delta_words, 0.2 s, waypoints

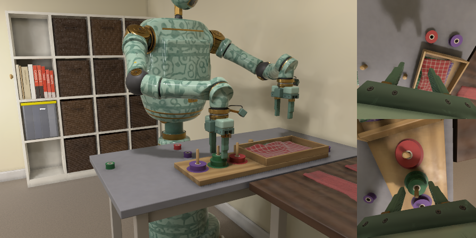R 130 310 964, -1 100 -1, 43 -1 -90, 60. L 444 236 1238, -1 100 0, 44 0 -90, 62. Base. Camera 1155, 0 20 98, 100 2 0

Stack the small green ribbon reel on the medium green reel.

R left 2 up 22 tipaway 0 L tipaway 0 B500500500
